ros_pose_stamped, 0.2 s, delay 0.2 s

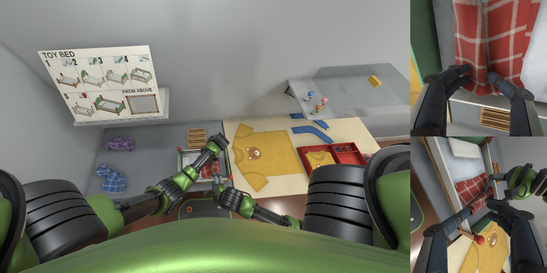R 263 -64 168, 75 15 -65, 67 -17 73, 30, tips 0 -24 146, 12 23 146, -12 23 147. L 413 -60 83, -1 -15 -99, -1 99 -15, 29, tips 0 24 145, 12 -22 146, -12 -23 147. Base. Camera 96 -5 976, 47 -3 -88, -6 -100 0
right_pose: {position: {x: 0.2630, y: -0.0636, z: 0.1682}, orientation: {x: 0.673, y: 0.610, z: 0.360, w: 0.213}}
right_gripper: {position: 0.0295}
right_thumb: {thumb_x: 0.0000, thumb_y: -0.0240, thumb_z: 0.1456}
right_index: {index_x: 0.0115, index_y: 0.0226, index_z: 0.1463}
right_middle: {middle_x: -0.0115, middle_y: 0.0227, middle_z: 0.1466}
left_pose: {position: {x: 0.4127, y: -0.0603, z: 0.0832}, orientation: {x: 0.005, y: -0.997, z: 0.077, w: 0.003}}
left_gripper: {position: 0.0290}
left_thumb: {thumb_x: 0.0000, thumb_y: 0.0236, thumb_z: 0.1452}
left_index: {index_x: 0.0115, index_y: -0.0222, index_z: 0.1463}
left_middle: {middle_x: -0.0115, middle_y: -0.0227, middle_z: 0.1467}
base: {forward: 0.0000, left: 0.0000, turn_left: 0.000}

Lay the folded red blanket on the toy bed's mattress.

right_pose: {position: {x: 0.2629, y: -0.0635, z: 0.1683}, orientation: {x: 0.673, y: 0.610, z: 0.360, w: 0.213}}
right_gripper: {position: 0.0299}
right_thumb: {thumb_x: 0.0000, thumb_y: -0.0248, thumb_z: 0.1458}
right_index: {index_x: 0.0115, index_y: 0.0227, index_z: 0.1463}
right_middle: {middle_x: -0.0115, middle_y: 0.0228, middle_z: 0.1465}
left_pose: {position: {x: 0.4122, y: -0.0663, z: 0.0829}, orientation: {x: 0.005, y: -0.997, z: 0.077, w: 0.003}}
left_gripper: {position: 0.0172}
left_thumb: {thumb_x: 0.0000, thumb_y: 0.0172, thumb_z: 0.1452}
left_index: {index_x: 0.0115, index_y: -0.0159, index_z: 0.1463}
left_middle: {middle_x: -0.0115, middle_y: -0.0148, middle_z: 0.1467}
base: {forward: 0.0001, left: -0.0002, turn_left: 0.000}
